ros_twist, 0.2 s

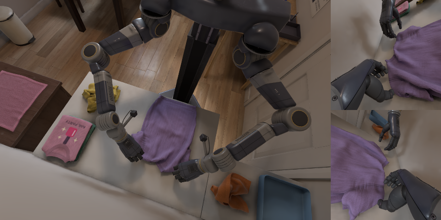R 568 -101 836, 0 0 -100, 39 92 0, 49, tips 15 15 124, 21 78 125, 4 79 125, -12 79 122, -27 82 109. L 561 149 840, 0 0 -100, -62 79 0, 49, tips 15 -15 124, 21 -79 125, 4 -79 125, -13 -80 122, -27 -81 109. Base. Camera 657 34 1615, -41 -9 -91, -37 92 7

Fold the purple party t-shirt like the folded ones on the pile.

right_twist: {linear: {x: 0.010, y: 0.009, z: -0.061}, angular: {x: 0.00, y: 0.01, z: 0.15}}
right_gripper: {position: 0.048}
right_thumb: {thumb_x: 0.000, thumb_y: 0.000, thumb_z: 0.000}
right_index: {index_x: 0.000, index_y: 0.000, index_z: 0.000}
right_middle: {middle_x: 0.000, middle_y: -0.005, middle_z: 0.000}
right_ring: {ring_x: 0.000, ring_y: 0.000, ring_z: 0.000}
right_little: {little_x: 0.000, little_y: 0.000, little_z: 0.000}
left_twist: {linear: {x: 0.010, y: -0.005, z: -0.061}, angular: {x: 0.00, y: 0.02, z: -0.34}}
left_gripper: {position: 0.049}
left_thumb: {thumb_x: 0.000, thumb_y: 0.000, thumb_z: 0.000}
left_index: {index_x: 0.000, index_y: 0.008, index_z: 0.000}
left_middle: {middle_x: 0.000, middle_y: 0.006, middle_z: 0.000}
left_ring: {ring_x: 0.000, ring_y: 0.007, ring_z: 0.000}
left_little: {little_x: 0.000, little_y: 0.000, little_z: 0.000}
cmd_vel: {linear: {x: 0.000, y: 0.000}, angular: {z: 0.00}}
